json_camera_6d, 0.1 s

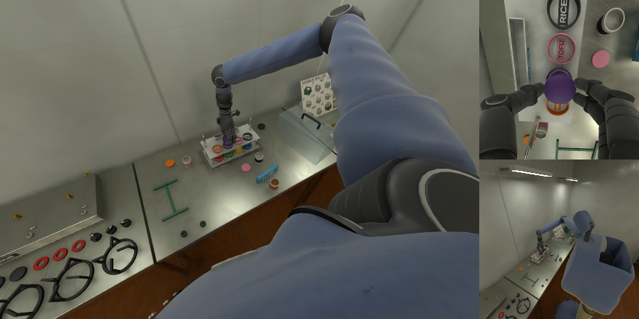R -71 -130 998, 0 61 79, 49 69 -54, 50, tips 0 -37 176, 15 35 178, -15 36 178. Base. Head -30 52. Camera 887, 0 -61 -79
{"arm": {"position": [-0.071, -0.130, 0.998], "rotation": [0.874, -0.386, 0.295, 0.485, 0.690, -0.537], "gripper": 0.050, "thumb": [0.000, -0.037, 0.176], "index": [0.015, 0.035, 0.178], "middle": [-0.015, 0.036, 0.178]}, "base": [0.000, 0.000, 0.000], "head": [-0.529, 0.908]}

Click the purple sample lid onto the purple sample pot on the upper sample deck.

{"arm": {"position": [-0.071, -0.130, 0.999], "rotation": [0.874, -0.386, 0.295, 0.485, 0.691, -0.536], "gripper": 0.051, "thumb": [0.000, -0.038, 0.176], "index": [0.015, 0.037, 0.178], "middle": [-0.015, 0.038, 0.178]}, "base": [0.000, 0.000, 0.000], "head": [-0.527, 0.907]}
